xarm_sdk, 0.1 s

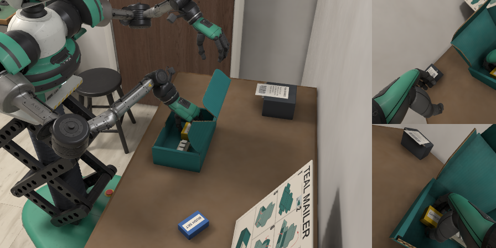R 529 51 22, 0 -1 -100, 100 7 0, 49, tips 15 15 124, 21 79 125, 4 79 126, -13 80 122, -27 81 109. L 539 270 186, 13 -3 -99, -98 17 -14, 50, tips 15 -14 125, 21 -80 125, 4 -80 125, -13 -80 122, -27 -82 109. Base. Camera 870 -901 861, -27 73 -63, 94 33 -2
right.set_servo_cartesian([529.0, 51.0, 21.7, -179.9, 0.6, 94.1])
right.set_gripper_position(435)
right.move_thumb(14.7, 14.5, 124.3)
right.move_index(20.9, 78.5, 125.4)
right.move_middle(3.8, 78.7, 125.6)
right.move_ring(-12.8, 79.5, 121.8)
right.move_little(-27.2, 81.3, 109.5)
left.set_servo_cartesian([538.6, 269.8, 185.9, -172.2, -0.3, -100.1])
left.set_gripper_position(445)
left.move_thumb(15.2, -14.3, 124.7)
left.move_index(20.9, -79.5, 125.1)
left.move_middle(4.3, -79.7, 124.9)
left.move_ring(-12.7, -79.7, 121.9)
left.move_little(-27.2, -81.9, 109.3)
base.move(0.0, 0.0, 0.0)

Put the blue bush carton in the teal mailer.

right.set_servo_cartesian([529.3, 51.1, 35.3, -179.9, 0.6, 94.1])
right.set_gripper_position(431)
right.move_thumb(14.8, 14.3, 124.3)
right.move_index(20.8, 78.1, 125.4)
right.move_ring(-12.7, 79.8, 121.8)
right.move_little(-27.3, 81.1, 109.4)
left.set_servo_cartesian([538.6, 269.6, 186.0, -172.2, -0.3, -100.1])
left.set_gripper_position(447)
left.move_thumb(15.5, -14.0, 123.9)
left.move_index(20.9, -79.7, 125.1)
left.move_middle(4.3, -79.8, 124.9)
left.move_ring(-12.7, -79.9, 121.9)
left.move_little(-28.0, -81.6, 109.3)
